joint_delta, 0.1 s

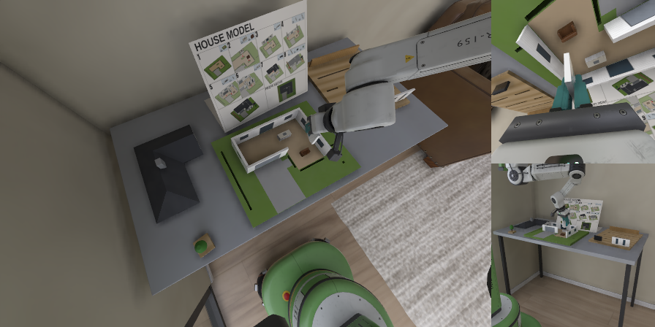R joints 81 99 -121 133 -136 57 -91, 654 -164 897, 41 -15 -90, 33 94 0, 11. Torso joints 453. Base. Head -29 69. Camera 491 168 1349, 32 -17 -93, -48 -88 0

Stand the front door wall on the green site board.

R486498484549468496478489 E500500
